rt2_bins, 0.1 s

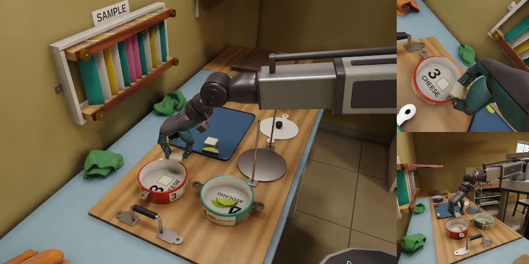R 755 -113 98, -1 0 -100, 99 -16 -1, 32, tips 15 21 122, 24 68 123, 6 68 123, -8 29 67, -17 31 59. Base. Camera 629 539 640, 8 -81 -58, -100 -8 -2

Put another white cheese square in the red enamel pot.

0 132 133 127 128 128 113 208 128 128 128 128 128 128 128 128 128 128 128 128 128 128 128 128 128 128
